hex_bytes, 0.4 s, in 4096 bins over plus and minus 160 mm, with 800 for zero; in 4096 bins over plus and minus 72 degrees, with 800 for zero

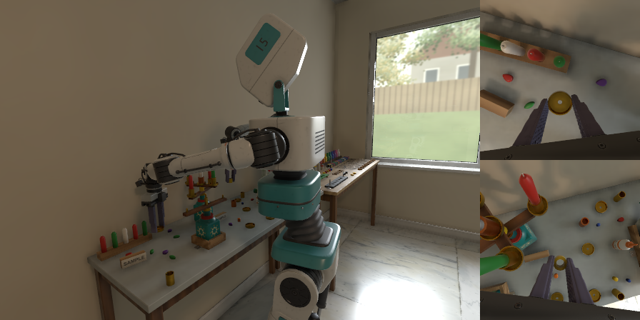R -67 318 1308, -10 98 19, 89 0 46, 23. L -383 455 1041, 0 100 0, 26 0 96, 47. Base. Camera 528, -1 16 99, 100 4 0

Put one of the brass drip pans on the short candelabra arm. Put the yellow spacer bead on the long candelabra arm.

4D352F62681B7F976FFFF800800800800800800B54800800800
